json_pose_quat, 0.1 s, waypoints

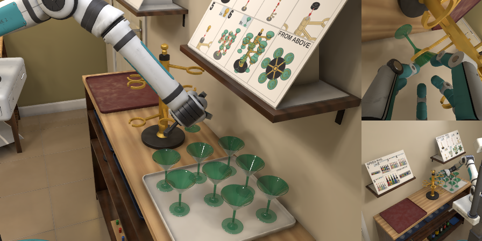R 703 -55 1064, 29 86 -42, 18 38 91, 31, tips 0 -21 146, 35 -11 146, 15 20 146, -15 20 147, -35 -11 147. Base. Camera 417 -1045 1587, 21 85 -49, 97 -23 4
{"arm": {"position": [0.703, -0.055, 1.064], "rotation": [0.076, 0.157, 0.828, 0.532], "gripper": 0.031, "thumb": [0.000, -0.021, 0.146], "index": [0.035, -0.011, 0.146], "middle": [0.015, 0.020, 0.146], "ring": [-0.015, 0.020, 0.147], "little": [-0.035, -0.011, 0.147]}, "base": [0.000, 0.000, 0.000]}

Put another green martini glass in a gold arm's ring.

{"arm": {"position": [0.700, -0.093, 1.062], "rotation": [0.102, 0.196, 0.823, 0.523], "gripper": 0.030, "index": [0.035, -0.012, 0.146], "little": [-0.035, -0.012, 0.147]}}
